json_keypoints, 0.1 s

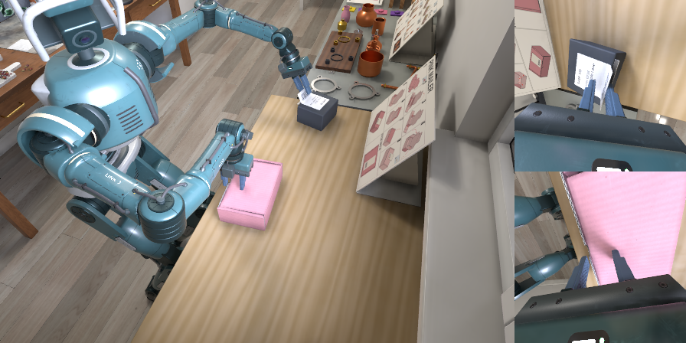R 375 -34 78, -7 1 -100, 100 -6 -7, 43. L 526 430 106, 46 -19 -87, -80 34 -50, 18. Base. Camera 637 -658 862, -19 65 -74, 97 23 -5
{"right": {"points": [383.5, -35.1, 197.8, 344.1, -32.3, 80.3, 406.5, -35.8, 76.0]}, "left": {"points": [471.3, 453.0, 210.4, 511.0, 436.7, 96.7, 541.7, 423.5, 115.8]}, "base": [0.0, 0.0, 0.000]}

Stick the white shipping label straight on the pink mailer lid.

{"right": {"points": [385.6, -35.4, 192.1, 344.9, -32.5, 74.8, 408.8, -36.1, 70.1]}, "left": {"points": [472.4, 453.4, 209.6, 519.2, 434.0, 100.3, 535.5, 427.0, 110.5]}}
